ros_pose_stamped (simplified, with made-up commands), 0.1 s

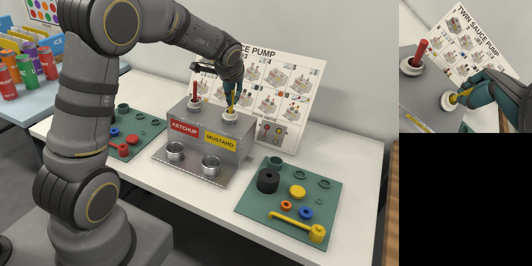R 548 -50 181, 0 0 -100, 100 0 0, 3, tips 13 30 104, 20 45 105, 4 46 105. Base. Camera -136 -322 616, 70 38 -60, 49 -87 2
pose: {position: {x: 0.5481, y: -0.0505, z: 0.1811}, orientation: {x: 0.707, y: 0.707, z: -0.001, w: 0.001}}
gripper: {position: 0.0028}
thumb: {thumb_x: 0.0128, thumb_y: 0.0301, thumb_z: 0.1039}
index: {index_x: 0.0200, index_y: 0.0448, index_z: 0.1051}
middle: {middle_x: 0.0044, middle_y: 0.0462, middle_z: 0.1051}
base: {forward: 0.0000, left: 0.0000, turn_left: 0.000}

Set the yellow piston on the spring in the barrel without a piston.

pose: {position: {x: 0.5482, y: -0.0506, z: 0.1797}, orientation: {x: 0.707, y: 0.707, z: -0.001, w: 0.001}}
gripper: {position: 0.0000}
thumb: {thumb_x: 0.0140, thumb_y: 0.0453, thumb_z: 0.0985}
index: {index_x: 0.0180, index_y: 0.0367, index_z: 0.1018}
middle: {middle_x: 0.0043, middle_y: 0.0371, middle_z: 0.1003}
base: {forward: 0.0000, left: -0.0001, turn_left: 0.000}
